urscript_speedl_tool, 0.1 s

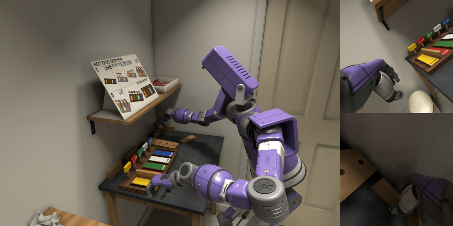R -110 751 1624, 4 96 27, -91 -8 41, 31, tips 15 24 125, 21 70 125, 4 70 126, -12 71 122. L -62 650 758, -23 97 11, 88 26 -39, 25, tips 15 -27 124, 21 -67 125, 4 -67 126, -13 -67 122. Base. Camera 792, -1 34 94, 100 2 0

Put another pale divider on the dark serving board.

speedl(in_tool([0.005, -0.002, 0.008, 0.00, 0.00, 0.00]), a=5) # right
rq_move(172) # right
set_thumb([0.000, 0.000, 0.000]) # right
set_index([0.000, 0.000, 0.000]) # right
set_middle([0.000, 0.000, 0.000]) # right
set_ring([0.000, 0.000, 0.000]) # right
speedl(in_tool([0.000, 0.000, 0.000, 0.00, 0.00, 0.00]), a=5) # left
rq_move(188) # left
set_thumb([0.000, 0.000, 0.000]) # left
set_index([0.000, 0.000, 0.000]) # left
set_middle([0.000, 0.000, 0.000]) # left
set_ring([0.000, 0.000, 0.000]) # left
set_base([0.000, 0.000, 0.00])
